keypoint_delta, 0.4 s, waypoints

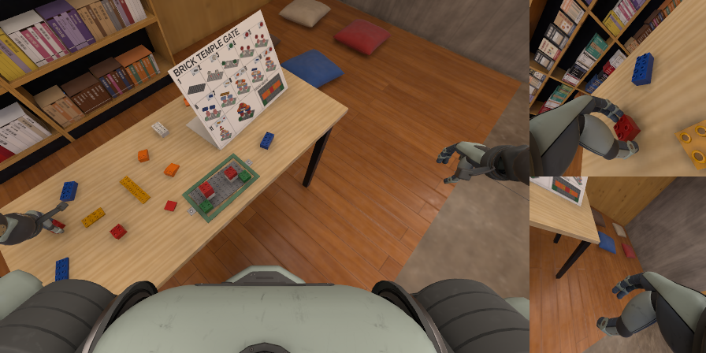R 441 484 275, 0 100 -2, 17 2 98, 44, tips 13 11 104, 20 67 105, 5 68 105, -8 34 55. L -641 683 193, 0 100 -1, 88 -1 -48, 44, tips 12 -11 105, 20 -67 105, 5 -68 105, -8 -34 55. Base. Head 0 62. Camera 1423, 0 88 47, 100 0 0

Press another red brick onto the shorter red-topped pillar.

R500500500501500504499500495t500500500i500500500m500500500r500500500 L500500500473500514527500485t500487500i500514500m500514500r500500500 B500500500
